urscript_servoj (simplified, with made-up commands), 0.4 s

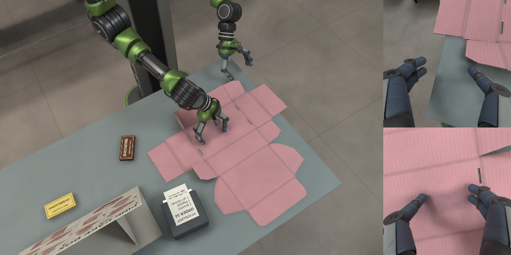R joints -19 10 70 36 -54 87, 567 -17 22, 35 -4 -93, -1 -100 4, 80, tips 0 -49 145, 12 48 147, -12 48 147. L joints 5 -31 109 36 -53 66, 369 226 44, 50 26 -83, 19 -96 -18, 80, tips 0 49 146, 12 -48 146, -12 -48 146. Torso joints 728. Base. Camera 1001 -290 1004, -44 19 -87, 47 88 -4
right: servoj([-0.3380, 0.1743, 1.2262, 0.6338, -0.9489, 1.5216])
right: rq_move(93)
right: set_thumb([0.000, -0.049, 0.145])
right: set_index([0.012, 0.048, 0.147])
right: set_middle([-0.012, 0.048, 0.147])
left: servoj([0.0932, -0.5376, 1.9008, 0.6277, -0.9178, 1.1448])
left: rq_move(93)
left: set_thumb([0.000, 0.049, 0.146])
left: set_index([0.012, -0.048, 0.146])
left: set_middle([-0.012, -0.048, 0.146])
set_torso([0.728])
set_base([0.000, 0.000, 0.0000])

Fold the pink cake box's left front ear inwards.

right: servoj([-0.3379, 0.1844, 1.1779, 0.6506, -0.9241, 1.4952])
right: rq_move(96)
right: set_thumb([0.000, -0.052, 0.146])
right: set_middle([-0.012, 0.038, 0.148])
left: servoj([-0.2094, -0.5429, 1.8468, 0.4472, -0.6265, 1.4424])
left: rq_move(94)
left: set_index([0.012, -0.047, 0.147])
left: set_middle([-0.012, -0.048, 0.147])
set_torso([0.727])
set_base([0.000, 0.000, 0.0004])
